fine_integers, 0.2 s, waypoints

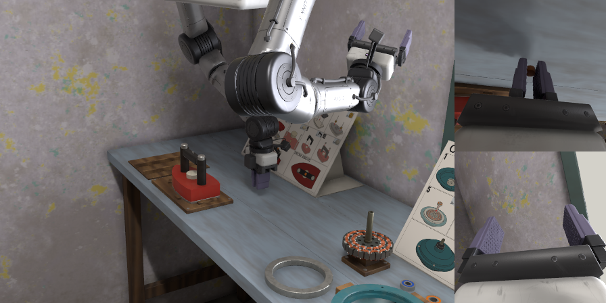R 230 -275 515, 76 17 62, 30 -95 -11, 94. L 233 87 43, 0 0 -100, -22 -97 0, 14. Base. Camera -880 -968 696, 64 69 -34, 74 -68 1
23019,-27540,51470,-12383,-419,-25288,9400,23290,8661,4263,31192,-3510,68,1384,0,0,0

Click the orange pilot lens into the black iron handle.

22983,-27485,51451,-12385,-403,-25287,9400,20193,11788,7863,31200,-3492,29,778,0,-7,1
